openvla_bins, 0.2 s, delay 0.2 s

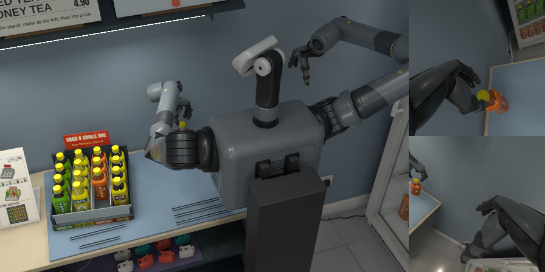R 344 -228 1727, 3 75 66, -28 -63 72, 96, tips 17 -13 122, 29 106 123, 6 107 125, -18 107 121. L -95 -72 2043, 3 75 66, -65 52 -56, 40, tips 17 -18 124, 26 -75 125, 6 -75 125, -13 -40 67. Camera 1476, -3 -75 -66

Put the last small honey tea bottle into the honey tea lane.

128 128 128 128 128 128 255 128 128 128 128 128 128 128 128 128 128 128 128 128 136 135 128 128 128 57 128 121 128 127 135 128 128 135 128 128 128 128
